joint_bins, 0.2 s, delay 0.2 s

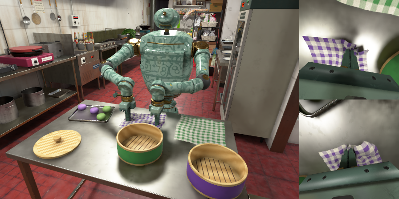R joints 80 23 -82 79 105 -103 -1, 550 -120 14, -1 1 -100, -100 4 1, 2. L joints 73 11 -69 70 98 -115 -1, 554 55 14, 0 0 -100, 100 -5 0, 2. Torso joints 275. Base. Camera 1389 233 554, -88 -24 -42, -26 96 1

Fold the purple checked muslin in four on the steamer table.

140 126 130 124 142 117 132 12 142 125 130 122 144 116 133 6 128 128 128 128
